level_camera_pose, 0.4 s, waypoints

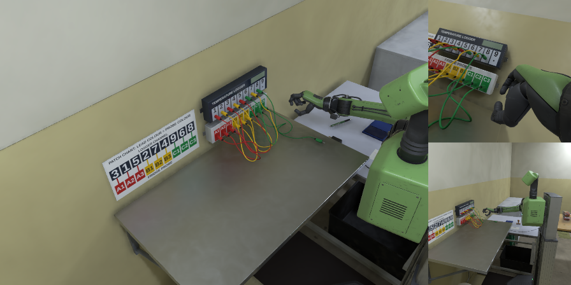R 268 951 1320, -76 62 18, -51 -74 44, 9, tips 18 30 107, 18 65 108, 6 44 74, -10 40 66. Base. Camera 1030, -5 65 76, 100 8 0
R567738580424562518449426544009t500500500i500500500m500500500r500500500 B500500500

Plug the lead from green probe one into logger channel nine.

R567744580424563518449426544009m500501499r500500499
